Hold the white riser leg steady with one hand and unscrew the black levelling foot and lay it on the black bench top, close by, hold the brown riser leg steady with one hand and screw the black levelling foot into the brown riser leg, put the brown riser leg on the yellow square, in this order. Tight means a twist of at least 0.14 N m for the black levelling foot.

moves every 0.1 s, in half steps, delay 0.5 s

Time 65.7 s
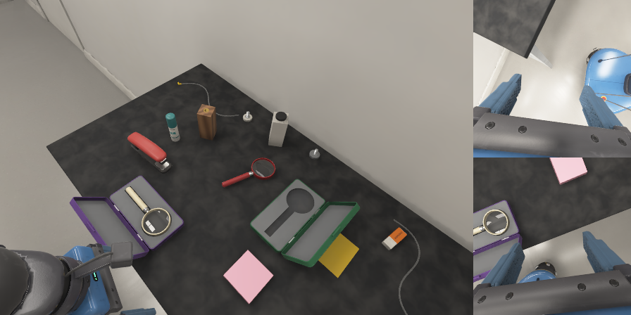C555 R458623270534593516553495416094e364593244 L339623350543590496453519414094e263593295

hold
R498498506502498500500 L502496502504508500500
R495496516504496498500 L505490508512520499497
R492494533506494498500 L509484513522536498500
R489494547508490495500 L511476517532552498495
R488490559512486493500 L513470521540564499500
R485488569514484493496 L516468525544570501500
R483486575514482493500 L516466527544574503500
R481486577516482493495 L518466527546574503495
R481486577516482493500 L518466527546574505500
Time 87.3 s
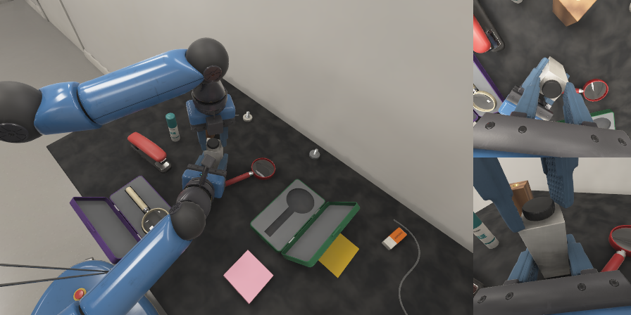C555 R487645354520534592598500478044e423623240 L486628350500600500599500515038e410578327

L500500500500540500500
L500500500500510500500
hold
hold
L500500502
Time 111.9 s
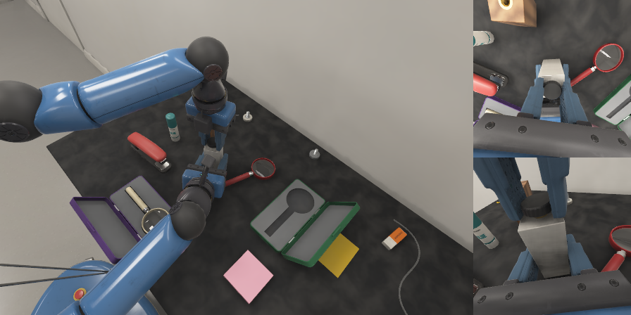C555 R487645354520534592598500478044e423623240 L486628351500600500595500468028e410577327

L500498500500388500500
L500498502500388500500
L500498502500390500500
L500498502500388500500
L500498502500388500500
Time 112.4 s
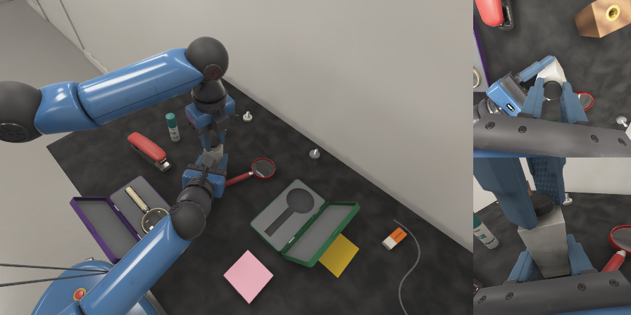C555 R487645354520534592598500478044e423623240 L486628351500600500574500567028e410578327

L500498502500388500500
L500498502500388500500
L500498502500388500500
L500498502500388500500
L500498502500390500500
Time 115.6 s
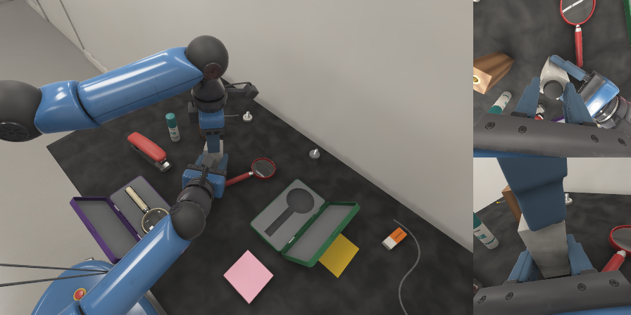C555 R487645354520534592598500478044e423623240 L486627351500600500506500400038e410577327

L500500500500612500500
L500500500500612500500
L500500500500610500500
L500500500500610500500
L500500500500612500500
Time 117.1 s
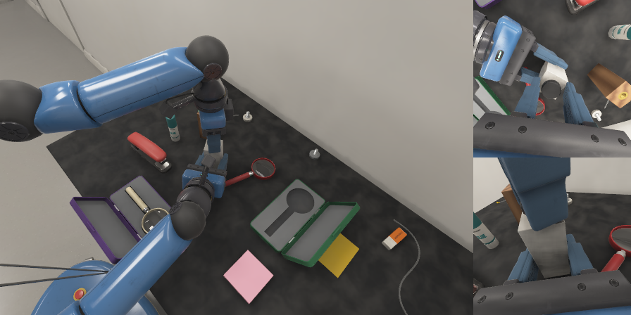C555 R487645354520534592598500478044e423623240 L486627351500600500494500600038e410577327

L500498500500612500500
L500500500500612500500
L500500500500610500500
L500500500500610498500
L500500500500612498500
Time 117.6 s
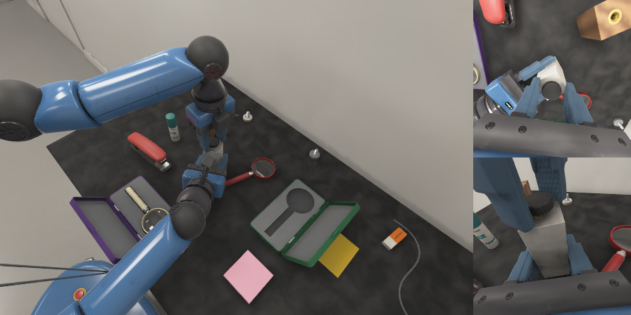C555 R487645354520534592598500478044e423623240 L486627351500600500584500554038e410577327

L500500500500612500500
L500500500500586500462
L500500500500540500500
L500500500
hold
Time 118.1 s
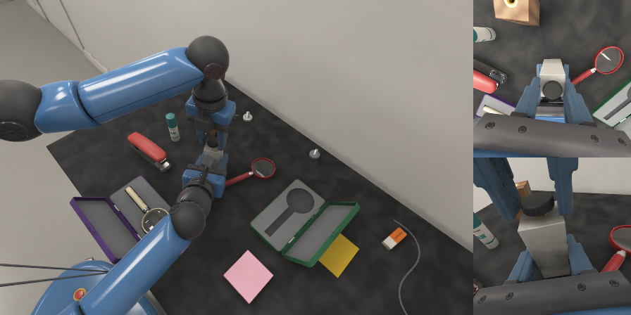C555 R487645354520534592598500478044e423623240 L486627351500600500588500453038e410577327

hold
hold
hold
hold
L500500502500476500500
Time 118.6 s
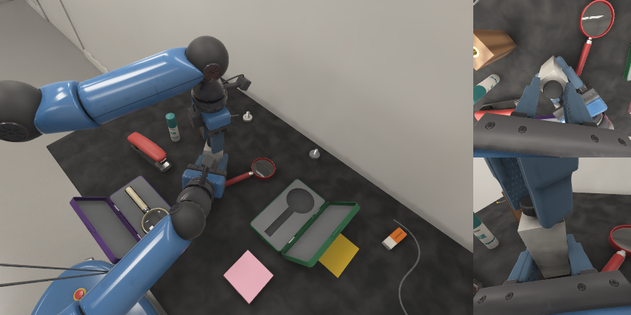C555 R487645354520534592598500478044e423623240 L486627351500600500546500411038e410577327

L500500502500430500500
L500500502502398500500
L500500502502388500500
L500500502500388500500
L500500502500388500500
L500500502500388500500
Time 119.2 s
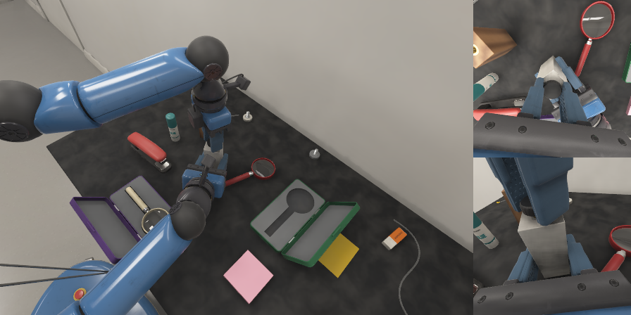C555 R487645354520534592598500478044e423623240 L486627350500600499552500415028e410577327

L500500502500388500500
L500500502500388502500
L500500502500388502500
L500500500500388500500
L500500500500388500500
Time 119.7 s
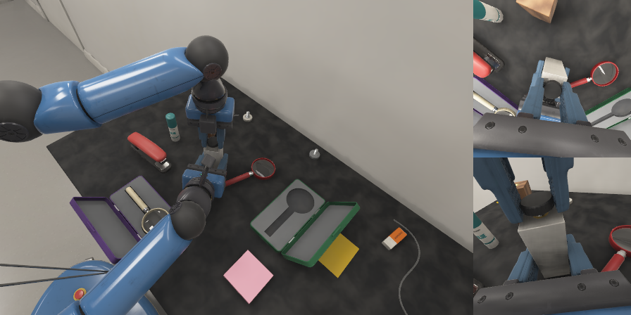C555 R487645354520534592598500478044e423623240 L486627350500600500600500499028e410577327

L500500502500388500500
L500500502500388500500
L500500502500388500500
L500500502500388500500
L500500502500390500500
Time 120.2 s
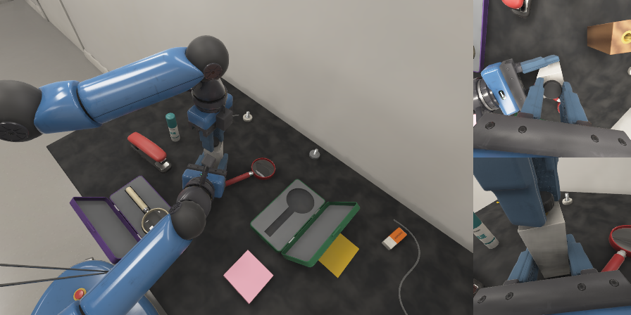C555 R487645354520534592598500478044e423623240 L486627350500600500550500587028e410577327

L500500500500388500500
L500500500500388500500
L500500502500390500500
L500500502500390500500
L500500502500388500500
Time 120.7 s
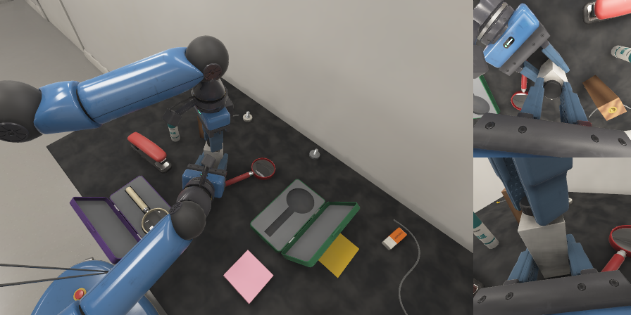C555 R487645354520534592598500478044e423623240 L486627351500600500448500585028e410577327

L500500500500388500500
L500500502500388500500
L500500502500388500500
L500500502500388500500
L500500500502390500500
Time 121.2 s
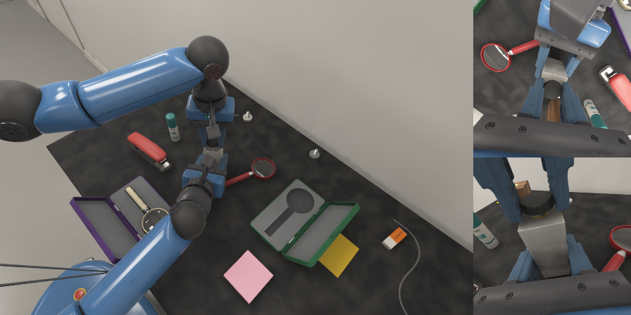C555 R487645354520534592598500478044e423623240 L486627351500600500400500497028e411577327

L500500500502390500500
L500500502500414500500
L500500502500458500500
hold
hold
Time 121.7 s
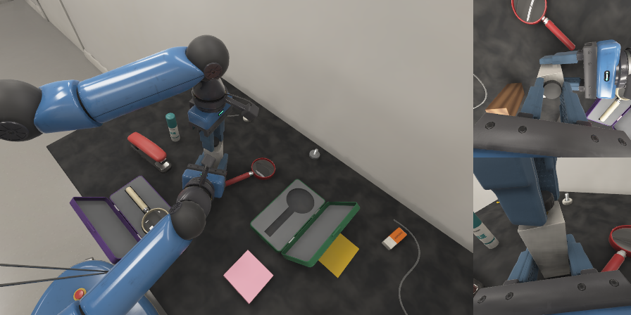C555 R487645354520534592598500478044e423623240 L486627351500600500455499411028e411577327

L500500502500500500515
L500500502500500500510
hold
hold
hold
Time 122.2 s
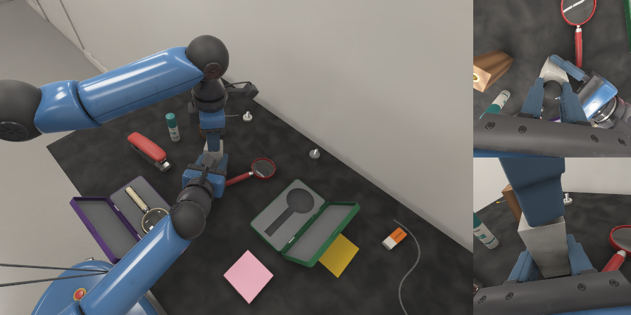C555 R487645354520534592598500478044e423623240 L486627350500600500514500401028e411577327

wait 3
L500500498500510500500
L500500498500548500500
L500500500500588500500
L500498500500608500500
L500498500500612500500
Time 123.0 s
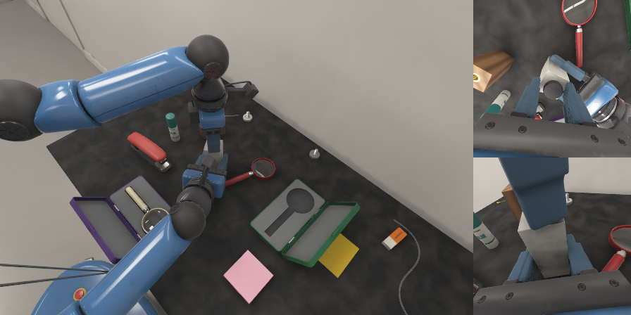C555 R487645354520534592598500478044e423623240 L486627351500600500514500401038e411577327

L500500500500612500500
L500500500500610500500
L502500500500610500500
L500500500500612500500
L500500500500612500500
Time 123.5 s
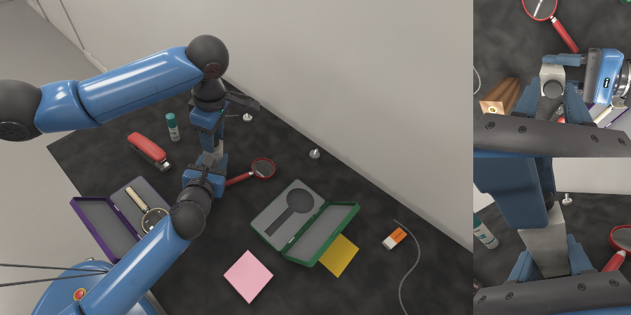C555 R487645354520534592598500478044e423623240 L486627351500600500449500414038e411577327

L500500500500610500500
L500500500500610500500
L500500500500612500500
L500500500500612500500
L500500500500612500500
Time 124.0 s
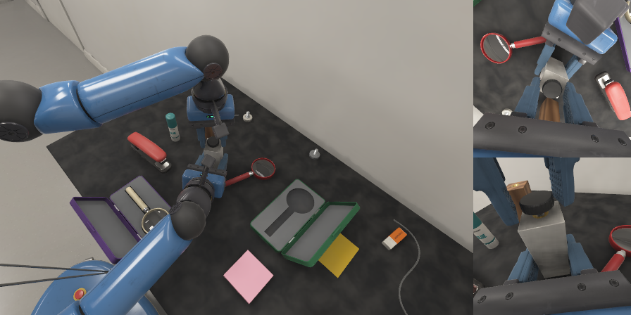C555 R487645354520534592598500478044e423623240 L486627351500600500400500503038e410577327

L500500500500610500500
L500500500500610502500
L500500498500612502500
L502498498500612500500
L500500500500610500500
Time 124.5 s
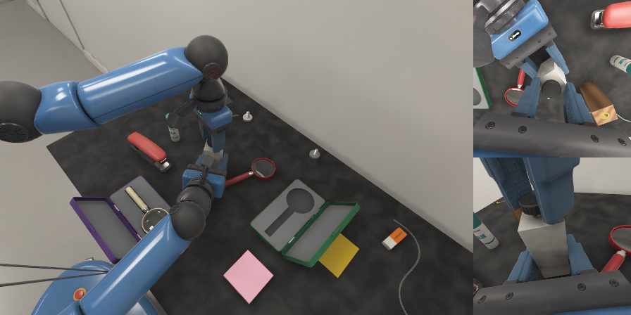C555 R487645354520534592598500478044e423623240 L486627351500600500453500588038e410578327

L500500500500612500500
L500500500500612500500
L500500500500612500500
L500500500500612500500
L500500500500612500500
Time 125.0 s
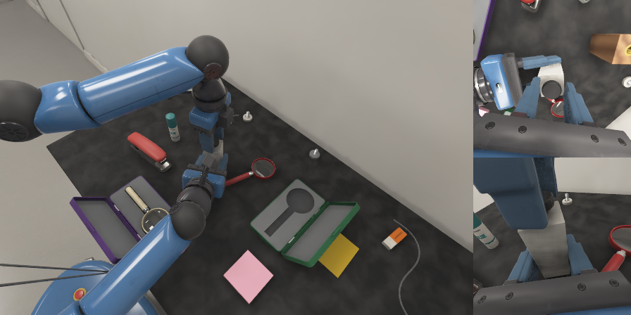C555 R487645354520534592598500478044e423623240 L486627351500600500554500584038e411577327

L500500500500610500500
L500500500500610500500
L500498500500612500500
L500498500500604500462
L500500500500564500500
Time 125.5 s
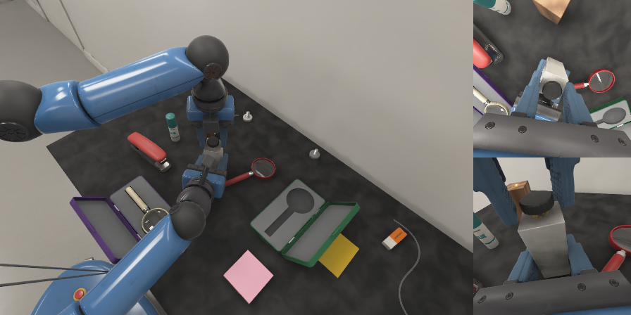C555 R487645354520534592598500478044e423623240 L486627351500600500600500493038e410577327

L500500500500522500500
hold
hold
L500500502
L500500502500492500500
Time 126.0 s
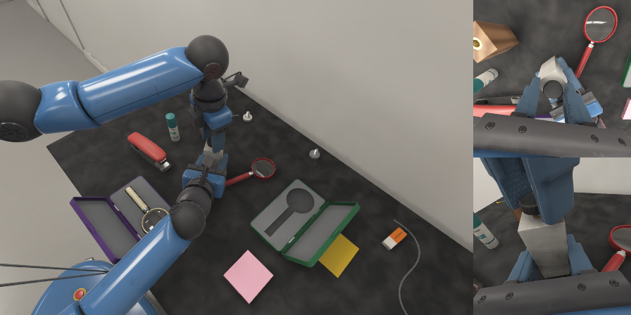C555 R487645354520534592598500478044e423623240 L486627351500600500549500413038e410577327

L500500502500452500500
L500500502500410500500
L500500502500392500500
L500500502500388500500
L500500502500388500500
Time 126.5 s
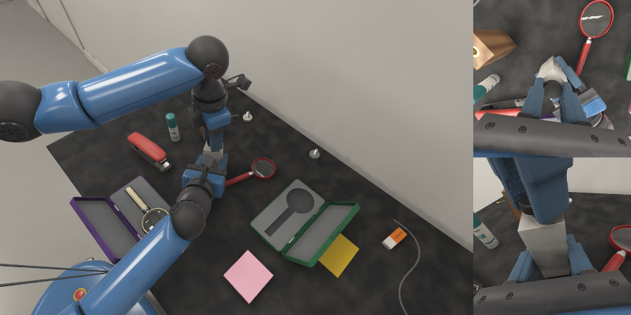C555 R487645354520534592598500478044e423623240 L486627350500600500546500411028e410577327

L500500502500388500500
L500500502500388500500
L500500502502388500500
L500500502502388500500
L500500502500388500500
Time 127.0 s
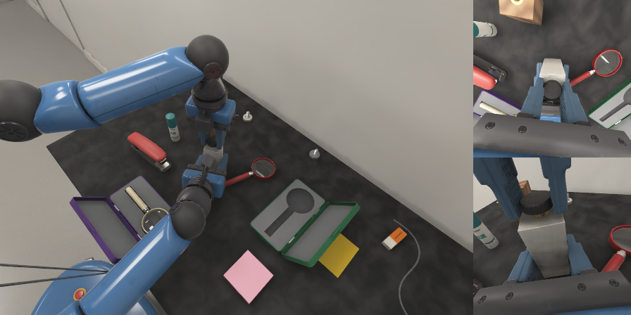C555 R487645354520534592598500478044e423623240 L486627350500600500598500478028e411577327

L500500502500388500500
L500500502500386500500
L500500502500386500500
L500500502500388500500
L500500502500388500500
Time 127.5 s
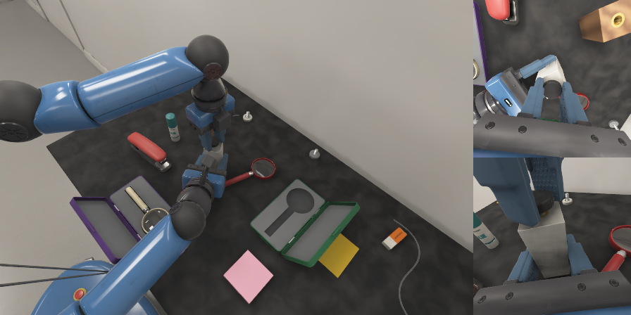C555 R487645354520534592598500479044e423623240 L486627350500600500567500574028e410577327

L500500502500388500500
L500500502500388500500
L500500500500388500500
L500500500500388500500
L500500500500388500500
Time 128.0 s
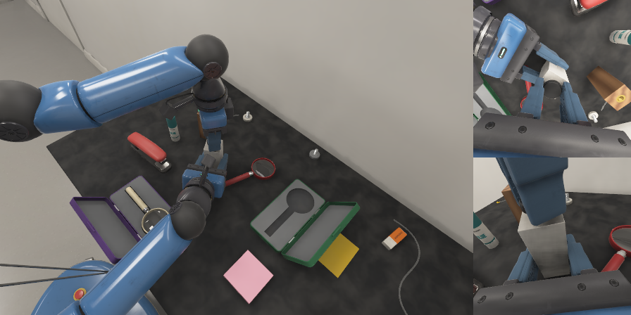C555 R487645354520534592598500478044e423623240 L486627350500600500467500595028e410577327

L500500502500388500500
L500500502500388500500
L500500502500388500500
L500500500500388500500
L500500500500388500500
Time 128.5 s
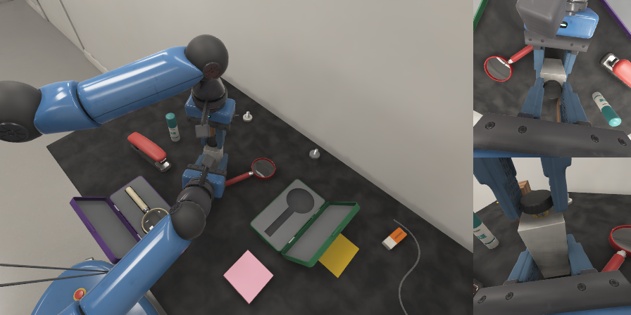C555 R487645354520534592598500478044e423623240 L486627350500600500402500518028e410578327

L500500500500388500500
L500500502500390500500
L500500502500398500500
L500500502500436500500
L500500502500478500500
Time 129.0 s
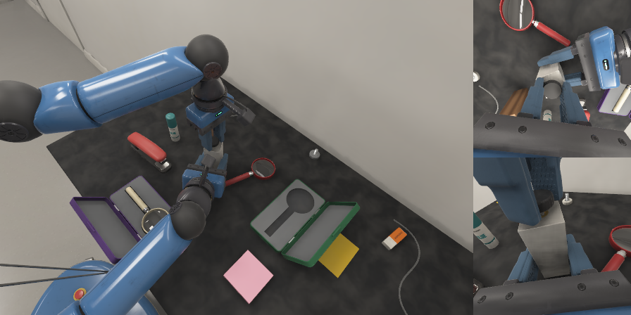C555 R487645354520534592598500478044e423623240 L486627350500600500437500422028e410577327

L500500502500496500500
hold
L500500500500500500514
L500500500500500500510
hold
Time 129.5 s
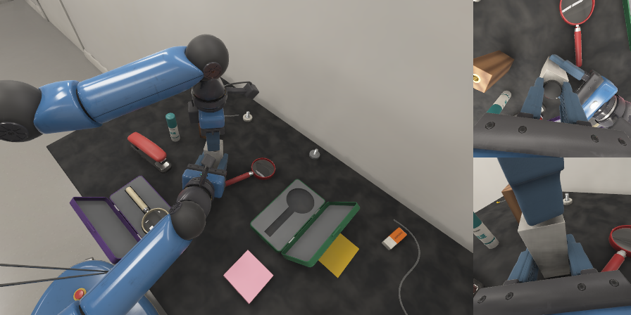C555 R487645354520534592598500478044e423623240 L486627350500600500513500401028e410577327

hold
L500500500500510500500
L500500500500548500500
L500500500500590500500
L500500500500608500500
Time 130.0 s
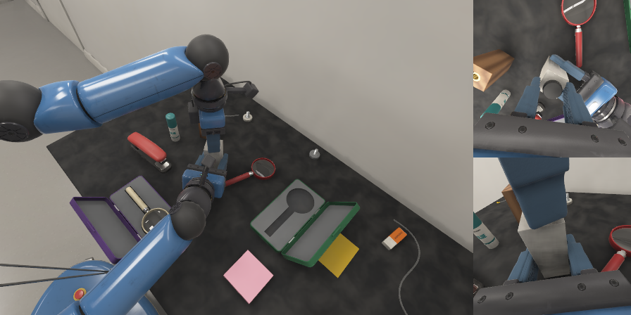C555 R487645354520534592598500478044e423623240 L486627351500600500514500401042e410577327

L500500500500610500500
L502500500500612500500
L502500500500612500500
L500498500500610500500
L500500500500610500500
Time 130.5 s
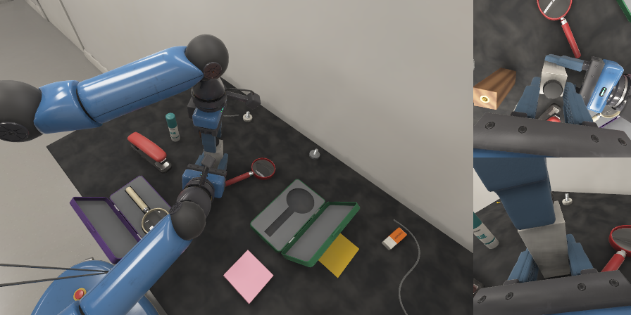C555 R487645354520534592598500478044e423623240 L486627351500600500468500405038e410577327

L500500500500612500500
L500500500500612500500
L500500500500610500500
L500500500500612500500
L500500500500612500500
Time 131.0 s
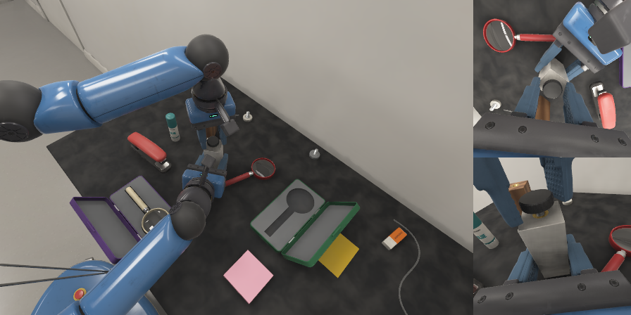C555 R487645354520534592598500478044e423623240 L486627351500600500402500481038e410577327

L500500500500610502500
L500500500500610502500
L500498498500612500500
L500500500500612500500
L500500500500610500500
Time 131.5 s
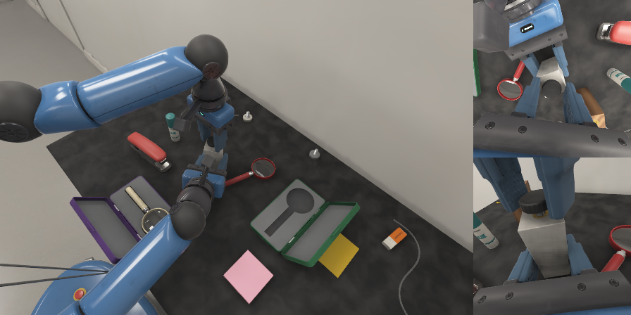C555 R487645354520534592598500478044e423623240 L486627351500600500436500577038e410578327

L500498500500610500500
L500500500500612500500
L500500500500612500500
L500500500500612500500
L500500500500610500500
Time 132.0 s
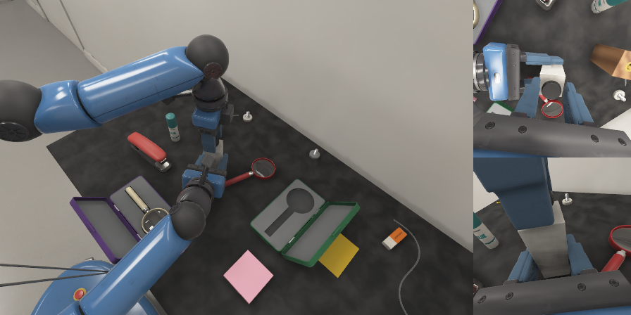C555 R487645354520534592598500478044e423623240 L486627351500600500535500594038e410577327

L500500500500610500500
L502500500500612500500
L502500500500612500500
L500500500500612500500
L500500500500602500462
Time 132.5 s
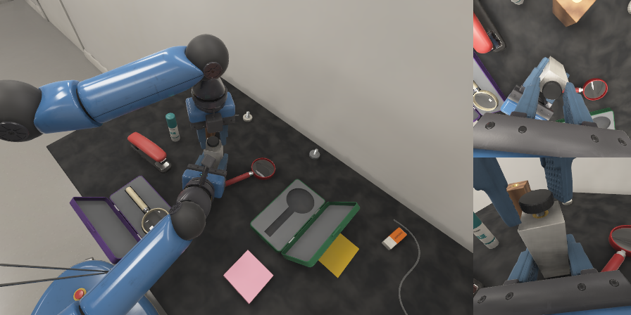C555 R487645354520534592598500478044e423623240 L486627351500600500599500515038e410577327

L500500500500562500500
L500498500500522500500
hold
L500500500
hold
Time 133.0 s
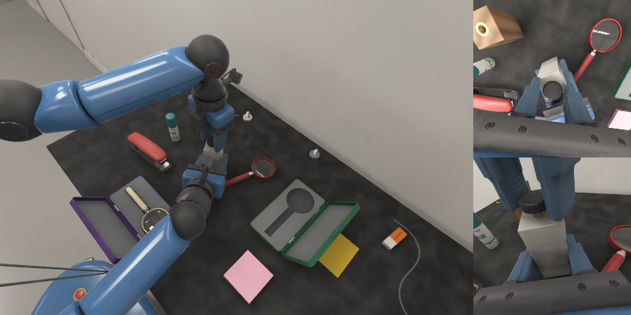C555 R487645354520534592598500478044e423623240 L486627351500600500561500421038e411577327

L500500502500492500500
L500500502500452500500
L500500502500410500500
L500500500500392500500
L500500500500388500500
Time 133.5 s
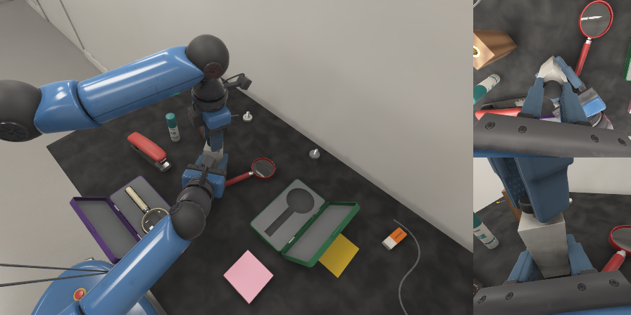C555 R487645354520534592598500478044e423623240 L486626350500600500546500411029e411577327

L500500500500390500500
L500500500500390500500
L500500500500388500500
L500500502500388500500
L500500502500390500500
